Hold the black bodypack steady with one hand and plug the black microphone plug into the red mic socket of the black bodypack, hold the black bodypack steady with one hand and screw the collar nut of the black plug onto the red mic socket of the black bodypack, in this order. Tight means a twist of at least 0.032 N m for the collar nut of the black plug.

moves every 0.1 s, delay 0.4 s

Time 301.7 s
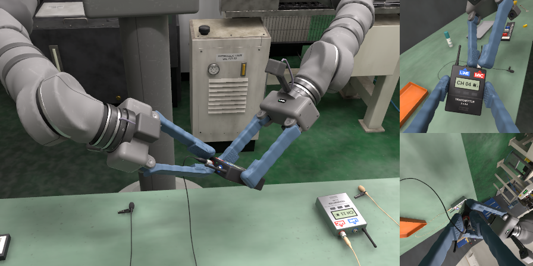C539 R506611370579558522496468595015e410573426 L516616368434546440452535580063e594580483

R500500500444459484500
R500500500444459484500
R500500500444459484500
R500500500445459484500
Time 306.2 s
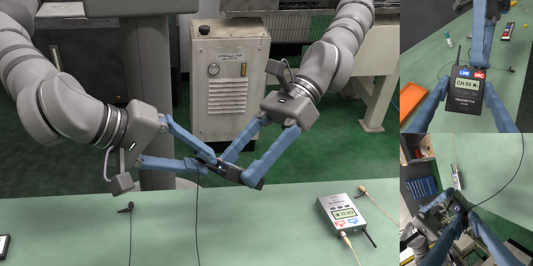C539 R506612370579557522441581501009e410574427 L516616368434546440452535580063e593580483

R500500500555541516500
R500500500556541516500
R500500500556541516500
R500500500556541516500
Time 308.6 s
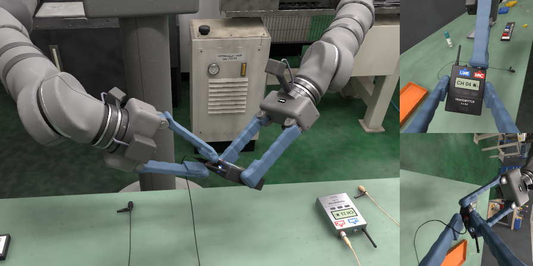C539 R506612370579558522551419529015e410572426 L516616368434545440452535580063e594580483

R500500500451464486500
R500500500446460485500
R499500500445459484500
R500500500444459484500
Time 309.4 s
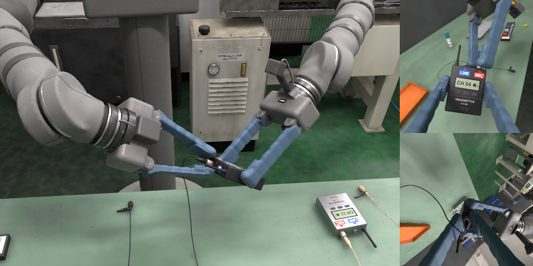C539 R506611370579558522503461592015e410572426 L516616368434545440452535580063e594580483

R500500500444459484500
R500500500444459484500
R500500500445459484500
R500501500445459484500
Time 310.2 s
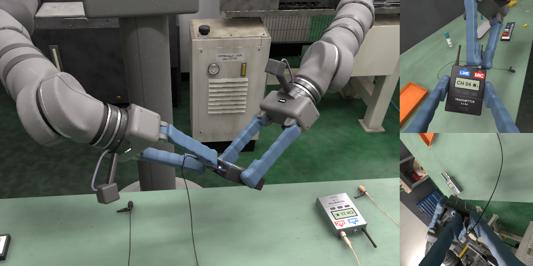C539 R506611370579558522438575523015e410573426 L516616368434545440452535580063e594580483

R500500500445459484500
R500500500444459484500
R500500500444459484500
R500500500444459484500
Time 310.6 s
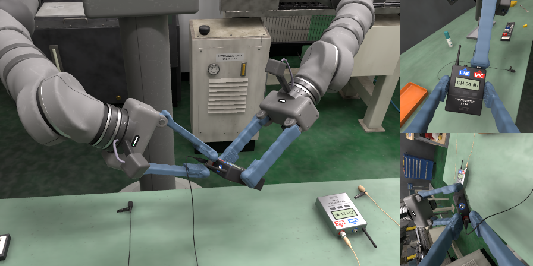C539 R506612370578558522461574446015e410573426 L516616368434545440452535580063e594580483

R500500500445459484500
R500500500445459484500
R500500500445459484500
R500500501447461485500
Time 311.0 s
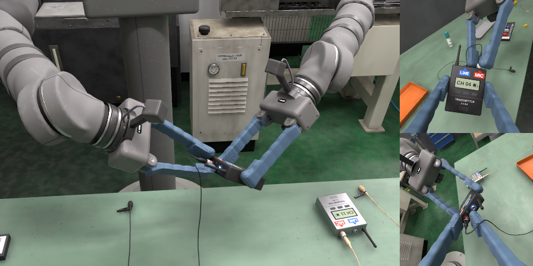C539 R506612370578558522509525404015e410573426 L516616368434545440452535580063e594580483

R500500501462472489500
R500500500480485494500
hold
R500500500499499500486
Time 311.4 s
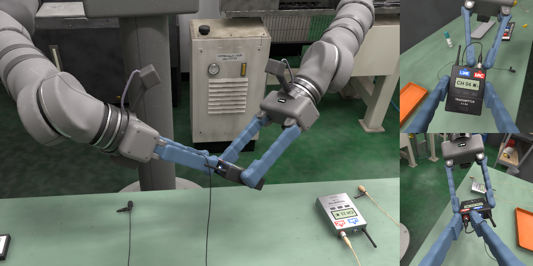C539 R506612370578558522551460424015e410574426 L516616368434545440452535580063e594580483

hold
hold
hold
hold
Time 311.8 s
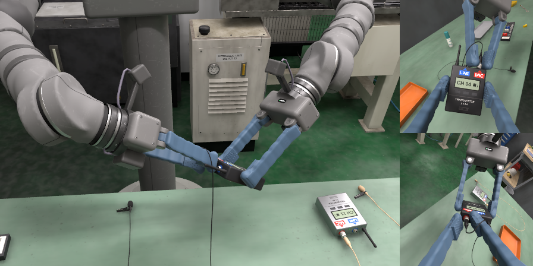C539 R506612370579558522560439448015e410574426 L516616368434546440452535580063e594580483

hold
R500499500518513505500
R500499500536527510500
R500499500551538514500
R500500500554540515500
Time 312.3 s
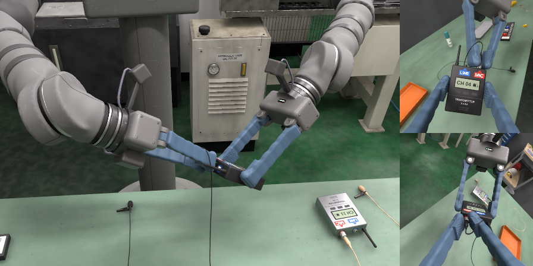C539 R506612370578558522560439448008e410574426 L516616368434546440452535580063e593580483

R500500500555541516500e501503501
R500500500555541516500
R500500500556541516500
R500500499556541516500
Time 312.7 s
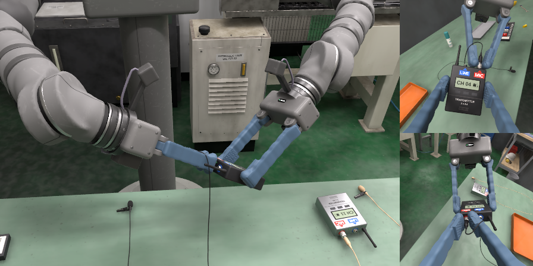C539 R506612370578558522548466419008e410574426 L516616368434545440452535580063e593580483

R500500499556542516500
R500500500555542517500
R499500500555541516500
R499500500555541516500
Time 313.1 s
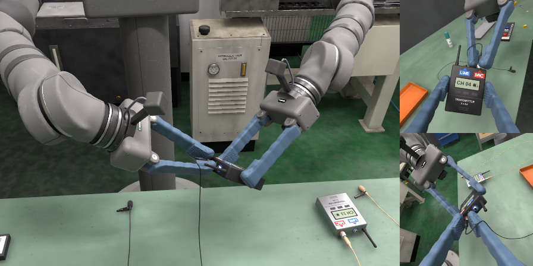C539 R506612370578558522504531405008e410574427 L516616368434545440452535580063e594580483

R500500499556541516500
R500499500556541517500
R500500500556541517500
R500500500555541516500
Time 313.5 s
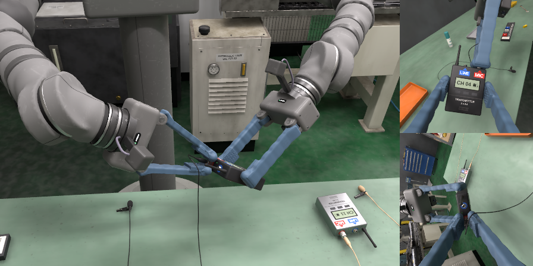C539 R506612370579558522457577453008e410574427 L516616368434545440452535580063e593580483

R499500500555541516500
R499500500556541516500
R499500500556541516500
R500500500556541516500
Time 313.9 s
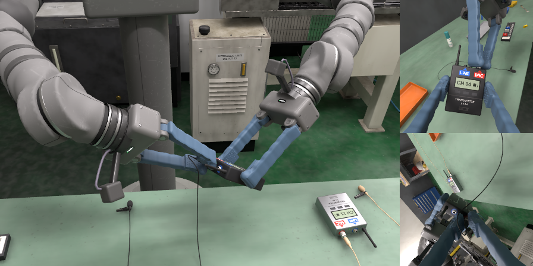C539 R506612370579558522438572532008e410574426 L516616368434545440451535580063e593580483

R500500500556541516500
R499500500556541516500
R500500500556541516500
R499500500556541516500
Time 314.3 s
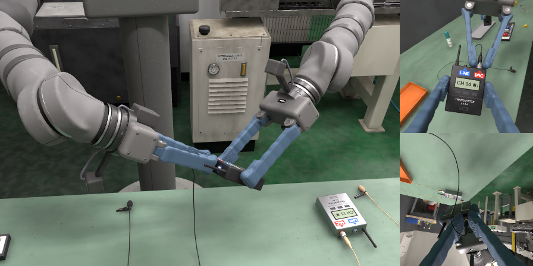C539 R506612370579558522460520590008e410574426 L516616368434546440452535580063e593580483

R500499500557541516500
R500499500554539515500
R500500500538528511500
R500500500520515506500
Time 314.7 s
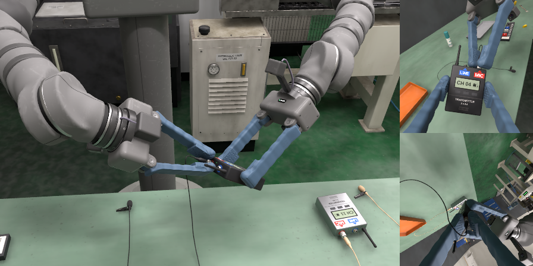C539 R506612370579558522508456589008e409573426 L516616368434546441452535580063e593580483

hold
hold
L500500500499499500500
hold
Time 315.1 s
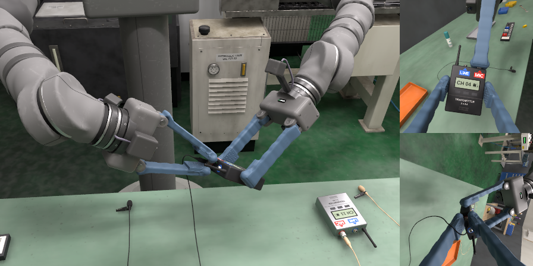C539 R506612370579558522548420536008e410572426 L516616368434546441452535580063e593580483

hold
hold
hold
R500500500501500500510
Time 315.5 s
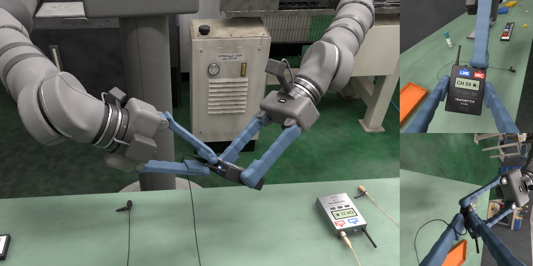C539 R506612370579558522551419530008e410572426 L516616368434546440452535580063e593580483

R500500500501500500508
hold
hold
L500499500
hold
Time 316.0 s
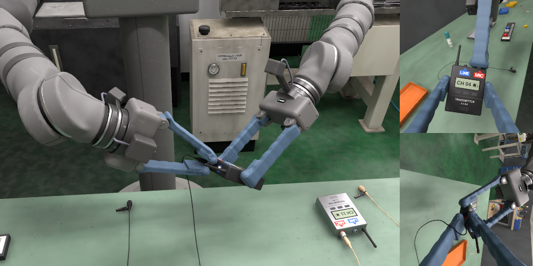C539 R506612370578558522551419530008e410572426 L516616368434545440451535580063e594580483

R500500500492495498500
R499499500478484494500
R499499500464474490500
R498499500457468488500
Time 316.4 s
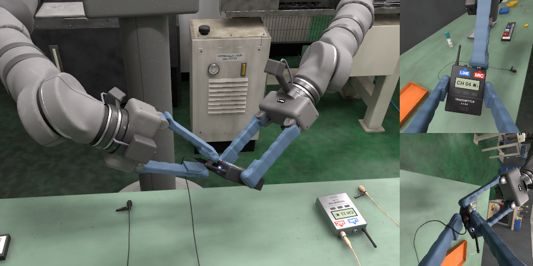C539 R506612370578558523551419529016e410572426 L516616368434545440451535580063e594580483

R499499499455467487500
R498500499455467487500
R498499499455467487500
R497498500455466487500
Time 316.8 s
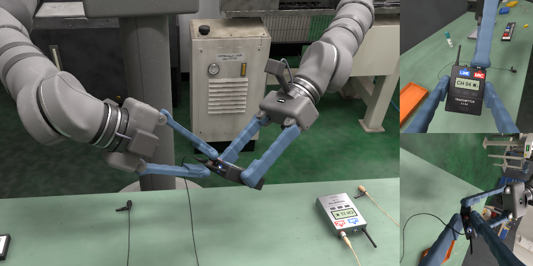C539 R506611370578558522541425552016e410572426 L516616368434545440451535580063e594580483

R496496499455466487500
R494495498455467487500
R491493498455467487500
R488492497454467487500
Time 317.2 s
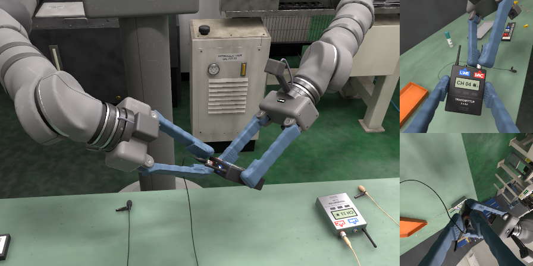C539 R505611370578558522498467594016e409572426 L516616368434545440451535580063e594580483

R487490496454466487500
R486489496454466487500
R485488495455466487510
R483488495455467487500
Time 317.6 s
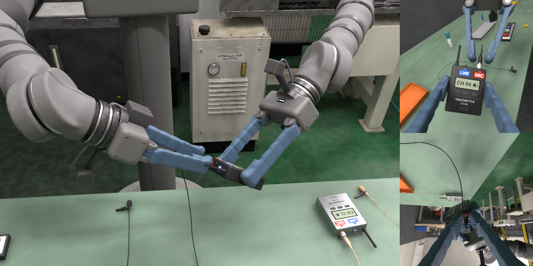C539 R503609369578558522459521589016e408572426 L516616368434545440451535580063e594580483

R486490496463472489500
R491494498477483493500
hold
hold
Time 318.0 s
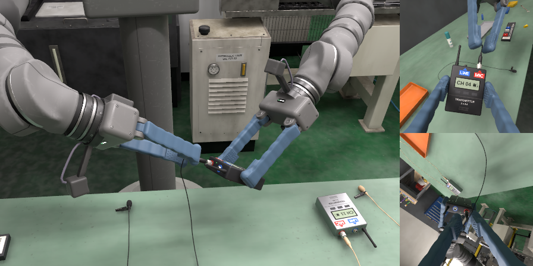C539 R498606368578558522439566544017e405570426 L516616368434545440451535580063e594580483

R500500500
hold
hold
hold
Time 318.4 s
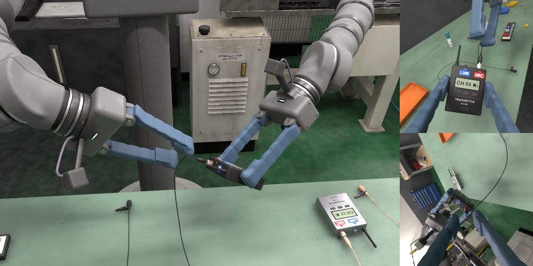C539 R495604367579558522439578512026e403569425 L516616368434545440451535580063e594580483

hold
hold
hold
hold
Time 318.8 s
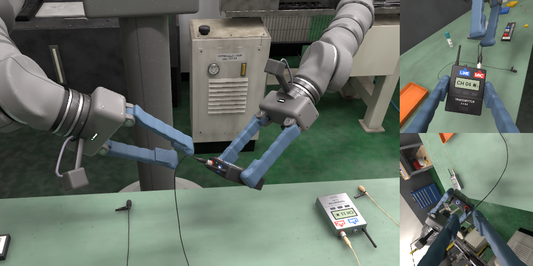C539 R495604367579558522439578512026e403569425 L516616368434545440451535580063e594580483

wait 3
R486484496500500500514
R472468492 L502502500502501499500
R460454488 L513514500511502492500
R459453489 L527528499522504484500
R466460491 L539538498530504477500
R473469493 L543541499533504475500
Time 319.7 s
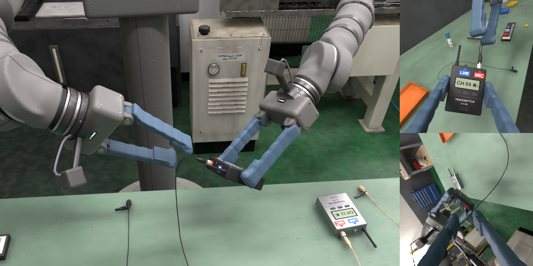C539 R493601366579558522439578512026e402569425 L516616368434545440451535580063e594580483

R484481496 L542539500532504475500
L538538501529503478500
L528535501522502483500
L519534501514501488500
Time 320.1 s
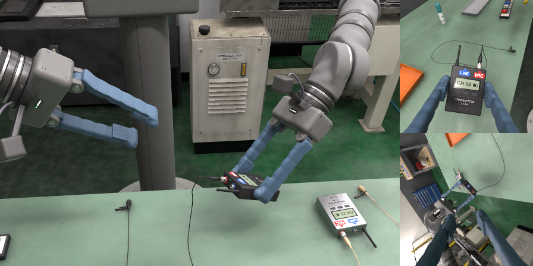C539 R480586363579558522439578512040e396560425 L524626368442569456460523589063e590573477

L510529500507501493500
L504525500
L501517500
L500510500
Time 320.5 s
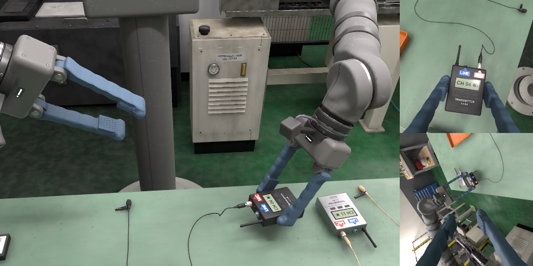C539 R477583362579558522439578512040e396556425 L535637368458589481466504594063e576566462

hold
hold
hold
L500501500500500500529
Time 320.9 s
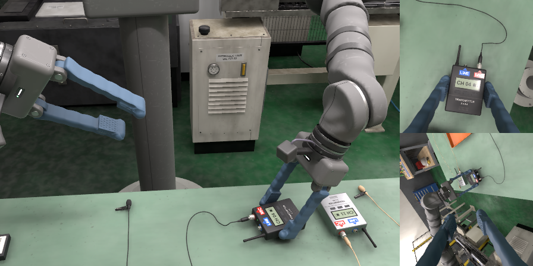C539 R477583362579558522439578512040e396556425 L538646368463592487467500595063e570569458

hold
hold
hold
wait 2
L500498500
